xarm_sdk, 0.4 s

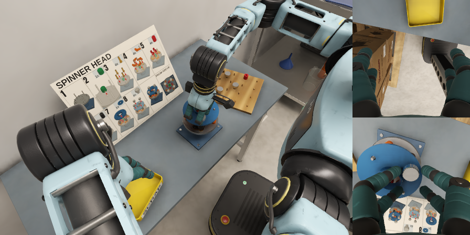R 379 50 164, 8 0 -100, -8 100 0, 28, tips 18 -22 131, 19 22 131, -19 22 130, -19 -22 131. L 351 390 316, 0 0 -100, 0 -100 0, 112, tips 19 66 131, 19 -66 131, -19 -66 131, -19 66 131. Base. Camera 184 406 739, 36 -44 -82, -82 -57 -5
right.set_servo_cartesian([378.6, 50.5, 164.3, -179.9, 4.4, -175.2])
right.set_gripper_position(214)
right.move_thumb(18.2, -22.1, 130.9)
right.move_index(18.6, 22.3, 131.2)
right.move_middle(-18.6, 21.6, 130.5)
right.move_ring(-18.6, -21.6, 130.6)
left.set_servo_cartesian([350.9, 389.6, 315.8, 179.9, 0.1, 0.0])
left.set_gripper_position(850)
left.move_thumb(18.6, 66.1, 131.1)
left.move_index(18.6, -66.1, 131.0)
left.move_middle(-18.6, -66.1, 131.0)
left.move_ring(-18.6, 66.1, 131.0)
base.move(0.0, 0.0, 0.0)

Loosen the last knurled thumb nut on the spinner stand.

right.set_servo_cartesian([373.4, 40.1, 164.6, -179.9, 4.8, -242.8])
right.set_gripper_position(215)
right.move_thumb(18.5, -21.5, 131.1)
right.move_index(18.6, 22.0, 131.2)
right.move_middle(-18.6, 21.4, 130.2)
right.move_ring(-18.6, -21.7, 130.4)
left.set_servo_cartesian([350.9, 389.4, 315.9, 179.9, 0.2, 0.0])
